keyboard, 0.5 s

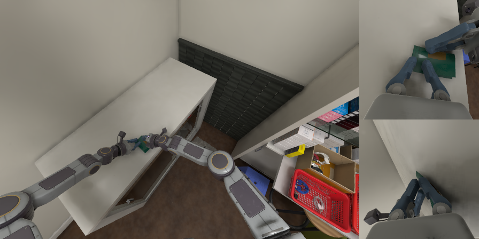R -204 662 252, -77 54 35, 50 84 -22, 0. L -248 666 230, 50 64 59, 76 0 -65, 12. Base. Head -6 60. Camera 1602, 0 87 50, 100 0 0

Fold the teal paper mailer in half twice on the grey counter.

R> d6 r19 s4
